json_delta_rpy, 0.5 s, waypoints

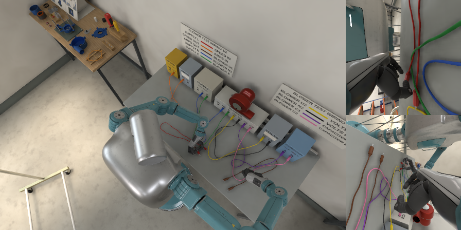R 379 -428 138, 58 27 -77, -42 91 0, 13, tips 18 27 107, 18 67 108, 6 43 74. L 281 -117 11, -21 -61 -76, 95 -32 0, 13, tips 17 -27 107, 17 -67 108, 7 -44 74. Base. Camera 25 -327 1358, 23 35 -91, 69 -72 -11

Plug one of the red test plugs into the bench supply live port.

{"right": {"position": {"x": 0.0, "y": 0.1, "z": 0.0}, "thumb": {"thumb_x": -0.1, "thumb_y": -0.2, "thumb_z": 0.0}, "index": {"index_x": -0.3, "index_y": 0.1, "index_z": 0.0}, "middle": {"middle_x": 0.0, "middle_y": 0.0, "middle_z": 0.1}}, "left": {"position": {"x": 0.0, "y": 0.0, "z": -12.0}, "rotation": {"roll": 0.0, "pitch": 0.0, "yaw": -0.1}, "grip": 0.13, "thumb": {"thumb_x": 0.3, "thumb_y": -2.6, "thumb_z": -0.5}, "index": {"index_x": 0.5, "index_y": 2.1, "index_z": 0.2}, "middle": {"middle_x": 0.0, "middle_y": -0.1, "middle_z": 0.2}}, "base": {"forward": 0.0, "left": 0.1, "turn_left": 0.0}}
